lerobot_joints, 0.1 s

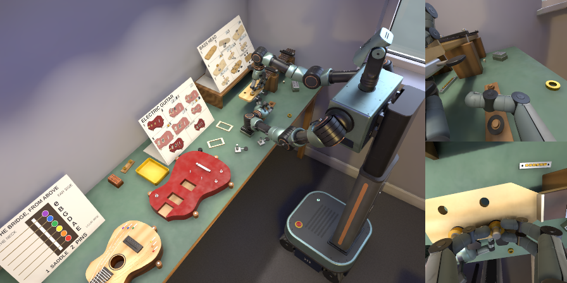R joints 62 -12 41 -6 -103 102, 674 -117 140, 0 -1 -100, -5 -100 1, 15, tips 0 -17 129, 12 15 130, -12 15 131. L joints 34 -13 40 71 -73 -29, 584 -127 60, 8 -98 -19, -96 -2 -28, 56, tips 0 -28 106, 12 -102 130, -12 -100 131. Torso joints 707. Base. Camera -264 1227 1497, 48 -47 -74, -75 -66 -6
{"right_j1.pos": 61.9, "right_j2.pos": -12.2, "right_j3.pos": 40.6, "right_j4.pos": -6.5, "right_j5.pos": -103.0, "right_j6.pos": 102.1, "right_grip.pos": 12, "right_thumb_x.pos": 0.0, "right_thumb_y.pos": -17.4, "right_thumb_z.pos": 128.7, "right_index_x.pos": 11.5, "right_index_y.pos": 14.8, "right_index_z.pos": 130.1, "right_middle_x.pos": -11.5, "right_middle_y.pos": 14.9, "right_middle_z.pos": 130.8, "left_j1.pos": 34.2, "left_j2.pos": -13.5, "left_j3.pos": 40.1, "left_j4.pos": 71.2, "left_j5.pos": -72.7, "left_j6.pos": -29.1, "left_grip.pos": 44, "left_thumb_x.pos": 0.0, "left_thumb_y.pos": -27.9, "left_thumb_z.pos": 106.3, "left_index_x.pos": 11.5, "left_index_y.pos": -101.9, "left_index_z.pos": 129.9, "left_middle_x.pos": -11.5, "left_middle_y.pos": -100.0, "left_middle_z.pos": 131.3, "t1.pos": 707.4, "forward.pos": 0.0, "left.pos": 0.0, "turn_left.pos": 0.0}

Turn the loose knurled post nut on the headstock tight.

{"right_j1.pos": 61.2, "right_j2.pos": -12.3, "right_j3.pos": 41.8, "right_j4.pos": -6.5, "right_j5.pos": -103.2, "right_j6.pos": 130.5, "right_grip.pos": 0, "right_thumb_x.pos": 0.0, "right_thumb_y.pos": -7.3, "right_thumb_z.pos": 123.8, "right_index_x.pos": 11.5, "right_index_y.pos": 4.9, "right_index_z.pos": 125.0, "right_middle_x.pos": -11.5, "right_middle_y.pos": 4.0, "right_middle_z.pos": 124.7, "left_j1.pos": 33.8, "left_j2.pos": -13.5, "left_j3.pos": 41.1, "left_j4.pos": 71.0, "left_j5.pos": -72.6, "left_j6.pos": -29.5, "left_grip.pos": 46, "left_thumb_x.pos": 0.0, "left_thumb_y.pos": -27.9, "left_thumb_z.pos": 106.3, "left_index_x.pos": 11.5, "left_index_y.pos": -106.8, "left_index_z.pos": 124.8, "left_middle_x.pos": -11.5, "left_middle_y.pos": -100.2, "left_middle_z.pos": 131.1, "t1.pos": 707.6, "forward.pos": 0.0, "left.pos": 0.1, "turn_left.pos": 0.0}
